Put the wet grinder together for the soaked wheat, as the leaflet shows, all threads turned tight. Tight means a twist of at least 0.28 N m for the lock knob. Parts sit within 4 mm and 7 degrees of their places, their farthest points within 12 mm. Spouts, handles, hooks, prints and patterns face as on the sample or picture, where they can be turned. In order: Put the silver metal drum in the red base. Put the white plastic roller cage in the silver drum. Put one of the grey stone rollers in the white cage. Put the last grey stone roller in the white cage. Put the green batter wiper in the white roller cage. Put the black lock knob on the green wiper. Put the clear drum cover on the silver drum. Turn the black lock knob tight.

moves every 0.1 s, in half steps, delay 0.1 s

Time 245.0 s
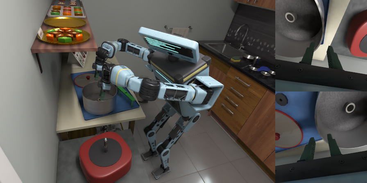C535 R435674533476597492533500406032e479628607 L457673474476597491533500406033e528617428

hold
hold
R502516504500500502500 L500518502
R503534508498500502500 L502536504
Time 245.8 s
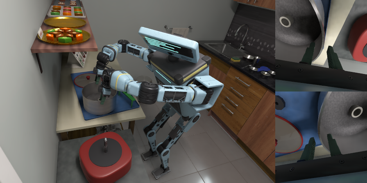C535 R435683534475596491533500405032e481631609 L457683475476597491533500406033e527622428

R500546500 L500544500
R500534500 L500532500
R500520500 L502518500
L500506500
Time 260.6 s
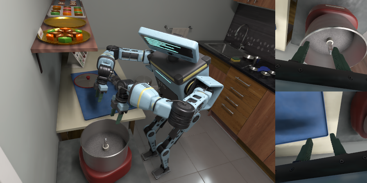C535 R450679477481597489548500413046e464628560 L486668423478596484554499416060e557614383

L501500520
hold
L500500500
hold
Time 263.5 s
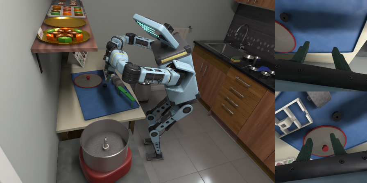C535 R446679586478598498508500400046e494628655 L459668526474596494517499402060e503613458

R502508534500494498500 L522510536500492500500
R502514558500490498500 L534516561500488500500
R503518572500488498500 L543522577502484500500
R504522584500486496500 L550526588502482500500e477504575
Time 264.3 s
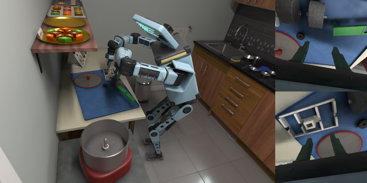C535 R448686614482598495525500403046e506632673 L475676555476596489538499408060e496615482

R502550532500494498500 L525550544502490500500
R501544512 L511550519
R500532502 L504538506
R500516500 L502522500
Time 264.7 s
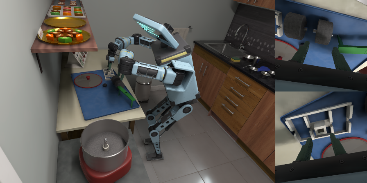C535 R448695621483598495529500404046e511635678 L480686563476596488544500410060e494620493

R500506500
hold
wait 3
R500498498
hold
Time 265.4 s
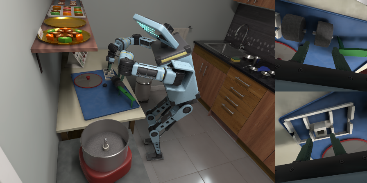C535 R448696621483598495528500404046e511636678 L480688563476596488544500410060e494622494

hold
hold
R500516500 L498516496500498498500
R502530500 L496530494
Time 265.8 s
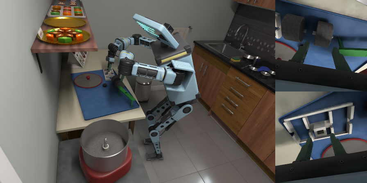C535 R448696621483598495528500404046e511635677 L480688563476596488544500410060e494622494

R502536498500502500500 L496538496500498500500
R500532498 L498534498
R500530500 L500534498e500512502
R500526500 L500528500
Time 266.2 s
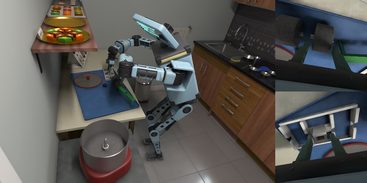C535 R448704621483598495528500404046e511638677 L479695562477597488545500411060e494626493

R502516500 L500516500
hold
hold
hold
R498500500500500500481 L500500500500500500473
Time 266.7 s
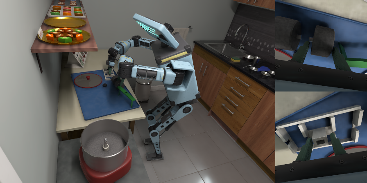C535 R448706621483598495528500404046e511639677 L479698562477597488545500411060e494627494

hold
R500500500
hold
hold
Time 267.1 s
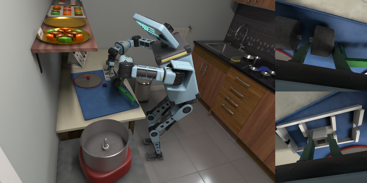C535 R448706621483598495528500404033e510639677 L479698562477597488545500411060e494627494

R500498500500500500492
hold
hold
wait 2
R500490500 L500490500
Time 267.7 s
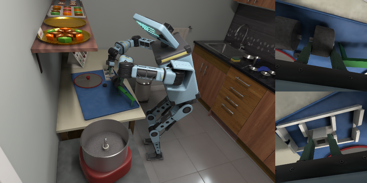C535 R448706621483598495528500404033e511639677 L479698562477597488545500411046e494627494

R500472500 L500474500
R500448500 L500448502
R502426500 L500426502
R500414498e498462502 L500410500
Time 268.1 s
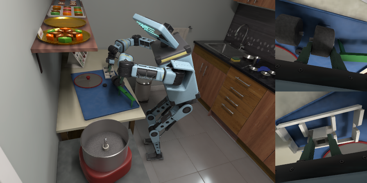C535 R448701621483598495528500404033e511637677 L479694562477597488545500411046e494625493

R498412496e498460500 L500408496e505448488
R495418480500502500500 L499412482500502500500e508450474
R487426453500506500500 L499418464500506500500e509450457
R479442428500510500500 L498426442500512500500
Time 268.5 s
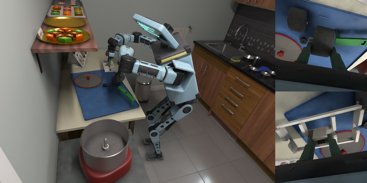C535 R447681618483598495527500404033e510630677 L479673560477597489544500410046e495615490

R472452412500514502500 L497432426500514500500
R470464406500514500500 L498440416500516500500
R471464404500514500500 L498440414500516500500
R472464406500514500500 L498444420500516500500
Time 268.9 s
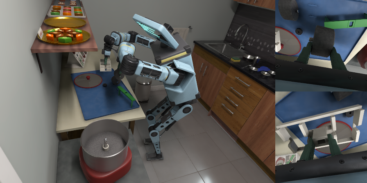C535 R441671599483598497517500401033e499625663 L479660544476597492534500406046e499608474

R473464404500514502500 L497450428500514500500e533480426
R472466410500514502500 L498460442500512500500
R475470420500512502500 L499470460500508500500
R480476436500508500500 L500480478
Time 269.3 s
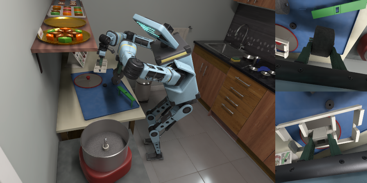C535 R436665581482598499508500400033e490621643 L479651530476597494525500403046e505605458

R485482455500506500500
R492490475 L502496500
R499496490500502502500 L502498502500500502500
hold
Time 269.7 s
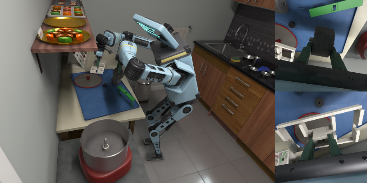C535 R432661571483598500503500400033e488619631 L479649527476597494523500403046e507605455

hold
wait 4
R502498502
hold
hold
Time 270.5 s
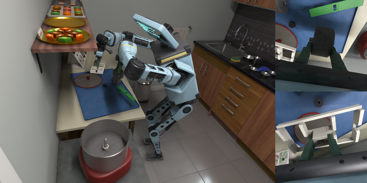C535 R432661571482598500502500400033e488619632 L479649528475597494523500403046e507605455

hold
B500502502
R500500500 B501505509
B502510518
B503515528
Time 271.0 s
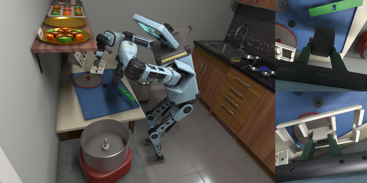C535 R432661570482598499503500400033e487619630 L479649527475597494524500403046e508605454

B504520536
B505525544
B506529551
B506532558
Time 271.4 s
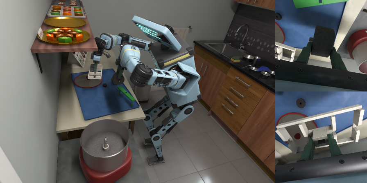C535 R431661544482598498514500401033e479619611 L482649506476597491534500406046e518605438

B506534563
B506536565
B507537567
B507537567
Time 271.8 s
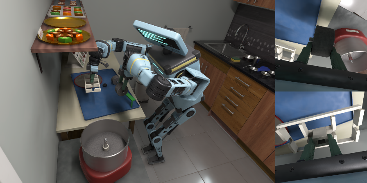C535 R433661506483598495529500404033e469619575 L489649477478597488549500413046e540605412

B506537567
B506535564
B506533561
B506531557
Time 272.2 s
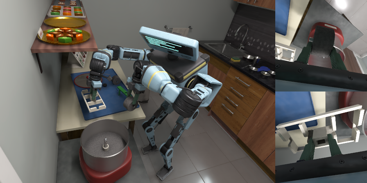C535 R447661454484598491550500413033e467619535 L509649439481597483567500426046e568605389

R500498502 B505528550
B504524543
B504519535
B503514526
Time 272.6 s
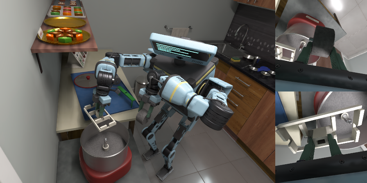C535 R462661424486598489561500421033e471619504 L525649417483597481577500436046e593605375

B502509516
B501504507
hold
hold
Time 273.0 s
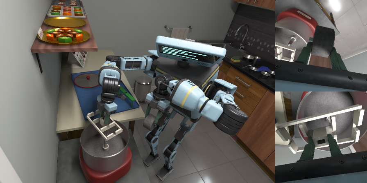C535 R471661410486598488567500425033e473619493 L534649408485597480581500441046e602605371

hold
hold
hold
hold
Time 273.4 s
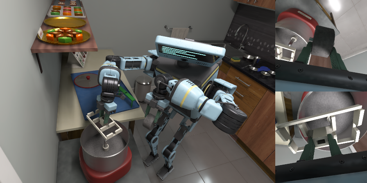C535 R470661411486598488567500425033e473619493 L534649408485597480581500441046e602605372

hold
R505500486500502500500
R512504469500506500500
R517508451502510500500
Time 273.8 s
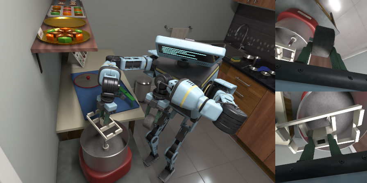C535 R471661410486598488566500425033e474619492 L534649408485597479581500441046e602605371

R520512441502512498500
R515526453500508498500
R510538475498504500500
R503536492
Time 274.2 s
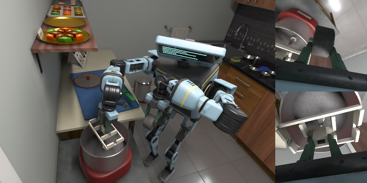C535 R474663400487599490561500421033e482620481 L534649408485597480581500441046e602605371

R502528498500502500500
R502514500
R502504500
hold
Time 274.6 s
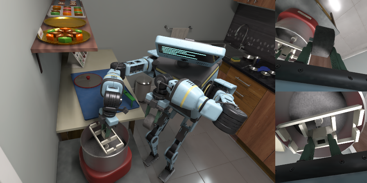C535 R475671398487599490559500420033e482623480 L534649408485597480581500441046e602605371

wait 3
R500498502
hold
hold
R500498500
hold
R500500500
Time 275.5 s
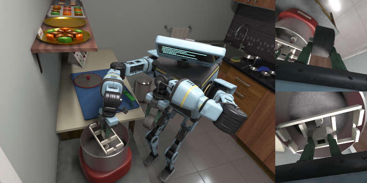C535 R475671398487599490559500420033e482623480 L534649408485597480581500441046e602605371

R498508504
R497518508
R498522506498500500500
R498522502
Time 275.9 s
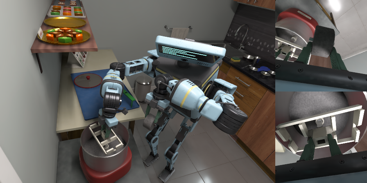C535 R474674399487599490559500420033e481624481 L534649408485597480581500441046e602605371

R500520502
R502520500
R500522500
R500526500
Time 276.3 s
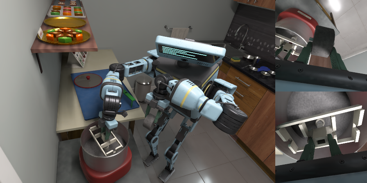C535 R474678399487599490559500420033e480627481 L534649408485597480581500441046e602605371

R500534500
R502538500
R502538500
R500532500
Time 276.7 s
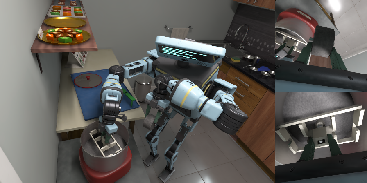C535 R474685399487599490559499420033e480631481 L534649408485597480581500441046e602605371

R500526500
R500518500
hold
hold
